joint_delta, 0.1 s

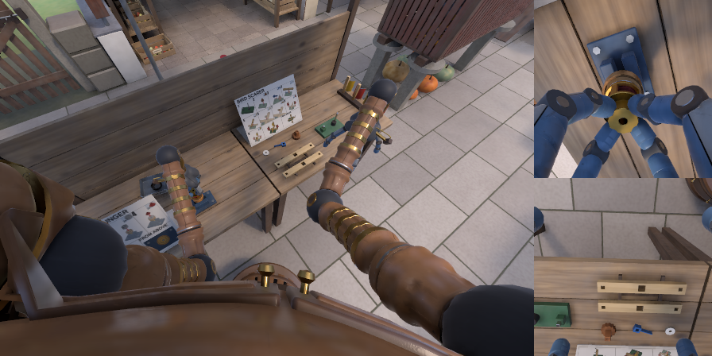R joints -28 37 46 91 -29 -116 -114, 718 -268 331, 0 0 -100, 0 100 0, 195, tips 0 -110 179, 109 0 179, 0 109 179, -109 0 179. L joints -84 4 113 109 -4 -107 -141, 475 432 160, 0 0 -100, 35 94 0, 22, tips 0 21 178, 21 -3 178, -3 -21 178, -21 3 177. Torso joints 630. Base. Camera 102 12 1057, 48 8 -87, 16 -99 0

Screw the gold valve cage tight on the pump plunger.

Rt500500500m500500500 L501503502503499503496485t500493497i490504495m504511495r510497495 B500500500
